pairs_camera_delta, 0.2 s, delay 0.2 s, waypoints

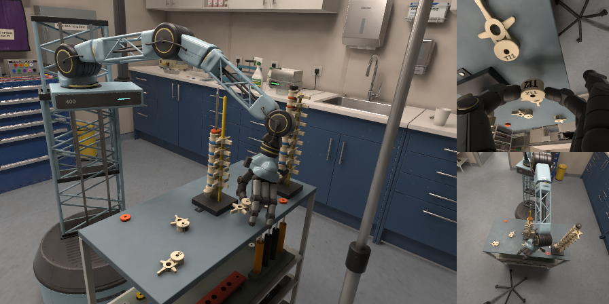R 57 168 970, -36 91 19, 38 33 -86, 36, tips 0 -31 158, 30 98 175, 0 28 160, -30 98 175. Camera 557, 6 -93 -36

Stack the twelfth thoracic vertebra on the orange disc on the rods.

position x=+0 y=-4 z=-2 rotation rx=-0.2 ry=-0.2 rz=+0.2 grip=-14 thumb thumb_x=+0 thumb_y=+5 thumb_z=-2 index index_x=+0 index_y=-1 index_z=+1 middle middle_x=+0 middle_y=-7 middle_z=-2 ring ring_x=+0 ring_y=+0 ring_z=+0
